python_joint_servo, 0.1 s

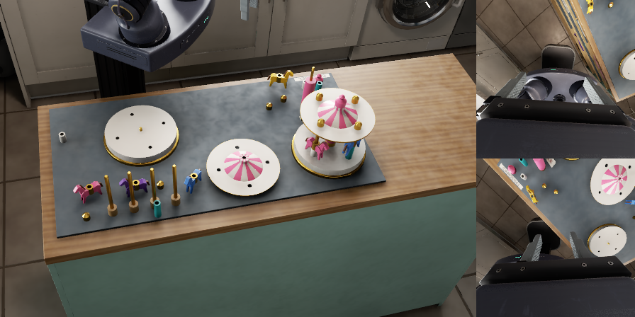R joints -3 13 18 86 -24 87 21, 433 -190 337, 5 0 -100, 4 -100 0, 53. L joints -54 9 -7 84 -13 102 46, 304 55 423, 0 0 -100, 0 -100 0, 110. Torso joints 583. Base. Camera 919 -1418 1276, -24 60 -76, 90 42 6
right.servo_j([-0.049, 0.220, 0.319, 1.509, -0.411, 1.510, 0.360])
right.gripper.move(0.053)
left.servo_j([-0.938, 0.158, -0.114, 1.464, -0.222, 1.778, 0.806])
left.gripper.move(0.110)
torso.move(0.583)
base.move(0.000, 0.000, 0.000)

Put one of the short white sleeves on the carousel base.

right.servo_j([-0.090, 0.359, 0.321, 1.485, -0.467, 1.390, 0.415])
right.gripper.move(0.034)
